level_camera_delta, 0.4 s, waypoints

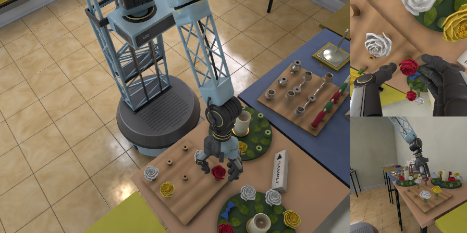R 79 932 353, -2 96 -28, 100 0 -8, 62, tips 0 -43 176, 30 40 178, 0 42 178, -30 41 178. Camera 1825, -7 84 53, 100 9 0

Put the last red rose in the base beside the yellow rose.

R500507501500500500470t500511500i500481500m500490500r500481500
